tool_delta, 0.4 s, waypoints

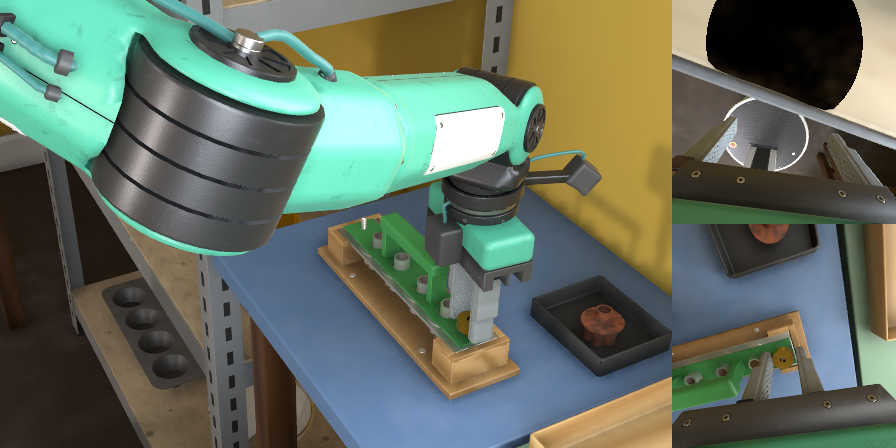R 126 604 768, 0 100 1, 37 0 -93, 28. L -253 509 1043, 0 100 0, 62 0 -78, 110. Base. Camera 666, 0 55 84, 100 0 0

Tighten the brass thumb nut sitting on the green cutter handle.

R500500500500500475487 L500500500500500500500
